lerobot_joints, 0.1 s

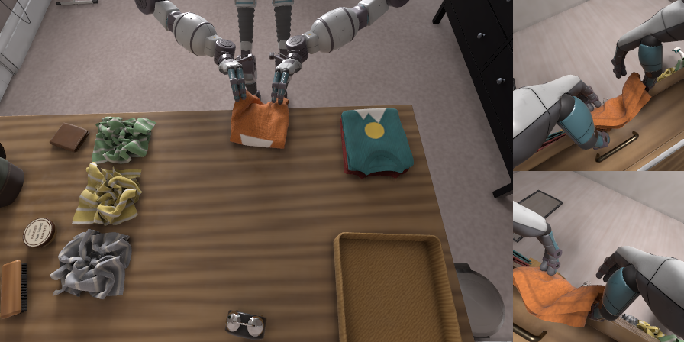R joints 22 37 -43 120 -90 -40 109, 590 -72 825, 89 21 -40, 39 9 92, 66, tips 21 14 153, 30 100 154, 6 101 155. L joints 31 44 -61 119 -81 -52 106, 562 61 777, 84 -20 -50, -49 12 -86, 64, tips 21 -16 153, 30 -100 155, 6 -101 154. Torso joints 446. Base. Camera 1242 45 1641, -41 -6 -91, -2 100 -6
{"right_j1.pos": 21.7, "right_j2.pos": 37.5, "right_j3.pos": -43.4, "right_j4.pos": 119.5, "right_j5.pos": -90.4, "right_j6.pos": -39.9, "right_j7.pos": 109.1, "right_grip.pos": 56, "right_thumb_x.pos": 21.1, "right_thumb_y.pos": 13.9, "right_thumb_z.pos": 153.1, "right_index_x.pos": 29.7, "right_index_y.pos": 100.0, "right_index_z.pos": 154.5, "right_middle_x.pos": 6.3, "right_middle_y.pos": 101.3, "right_middle_z.pos": 154.7, "left_j1.pos": 31.2, "left_j2.pos": 43.8, "left_j3.pos": -60.6, "left_j4.pos": 119.0, "left_j5.pos": -80.6, "left_j6.pos": -51.9, "left_j7.pos": 105.6, "left_grip.pos": 54, "left_thumb_x.pos": 21.1, "left_thumb_y.pos": -15.9, "left_thumb_z.pos": 153.1, "left_index_x.pos": 30.0, "left_index_y.pos": -100.1, "left_index_z.pos": 154.7, "left_middle_x.pos": 5.7, "left_middle_y.pos": -100.8, "left_middle_z.pos": 154.5, "t1.pos": 446.5, "forward.pos": 0.0, "left.pos": 0.0, "turn_left.pos": 0.0}

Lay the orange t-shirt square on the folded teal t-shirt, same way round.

{"right_j1.pos": 21.6, "right_j2.pos": 37.6, "right_j3.pos": -43.4, "right_j4.pos": 119.3, "right_j5.pos": -90.4, "right_j6.pos": -39.8, "right_j7.pos": 109.1, "right_grip.pos": 49, "right_thumb_x.pos": 21.1, "right_thumb_y.pos": 17.1, "right_thumb_z.pos": 153.1, "right_index_x.pos": 29.7, "right_index_y.pos": 95.0, "right_index_z.pos": 154.5, "right_middle_x.pos": 5.3, "right_middle_y.pos": 96.3, "right_middle_z.pos": 154.7, "left_j1.pos": 30.8, "left_j2.pos": 42.8, "left_j3.pos": -61.0, "left_j4.pos": 117.1, "left_j5.pos": -86.0, "left_j6.pos": -53.4, "left_j7.pos": 109.2, "left_grip.pos": 54, "left_thumb_x.pos": 21.1, "left_thumb_y.pos": -15.1, "left_thumb_z.pos": 153.1, "left_index_x.pos": 30.1, "left_index_y.pos": -100.8, "left_index_z.pos": 154.4, "left_middle_x.pos": 5.7, "left_middle_y.pos": -101.4, "left_middle_z.pos": 154.1, "t1.pos": 446.5, "forward.pos": 0.0, "left.pos": 0.0, "turn_left.pos": 0.0}
